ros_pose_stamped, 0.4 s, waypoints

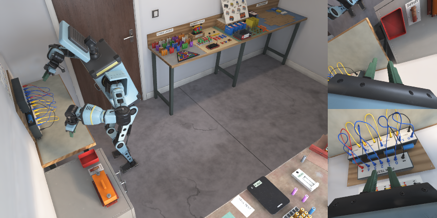R 444 -195 348, 72 -5 -70, 7 100 0, 30. L 413 375 230, 20 -16 -97, 61 80 -1, 30. Base. Camera 435 1616 1432, -37 -63 -68, -85 52 -2
right_pose: {position: {x: 0.4441, y: -0.1953, z: 0.3475}, orientation: {x: 0.031, y: 0.920, z: -0.012, w: 0.390}}
right_gripper: {position: 0.0297}
left_pose: {position: {x: 0.4134, y: 0.3751, z: 0.2304}, orientation: {x: 0.316, y: 0.940, z: -0.045, w: 0.123}}
left_gripper: {position: 0.0297}
base: {forward: 0.0000, left: 0.0000, turn_left: 0.000}

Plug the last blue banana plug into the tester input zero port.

finished: true
